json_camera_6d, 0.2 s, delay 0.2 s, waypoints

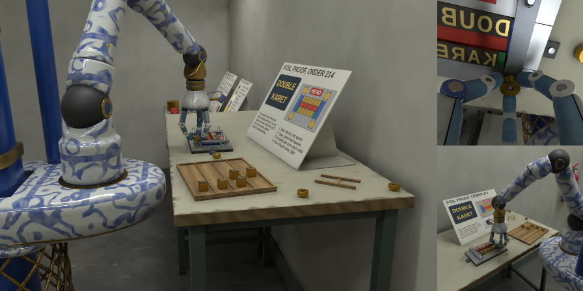R -70 -33 1291, 1 96 26, -19 26 -95, 21, tips 0 -18 146, 16 8 147, -17 9 147. Base. Camera 359, -2 -96 -26
{"arm": {"position": [-0.070, -0.033, 1.291], "rotation": [0.983, 0.036, -0.182, -0.185, 0.261, -0.947], "gripper": 0.021, "thumb": [0.000, -0.018, 0.146], "index": [0.016, 0.008, 0.147], "middle": [-0.017, 0.009, 0.147]}, "base": [0.000, 0.000, 0.000]}

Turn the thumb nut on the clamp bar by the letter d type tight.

{"arm": {"position": [-0.071, -0.032, 1.291], "rotation": [0.996, -0.037, 0.087, 0.093, 0.260, -0.961], "gripper": 0.028, "thumb": [0.000, -0.023, 0.146], "index": [0.019, 0.011, 0.146], "middle": [-0.021, 0.010, 0.146]}, "base": [0.000, 0.000, 0.000]}
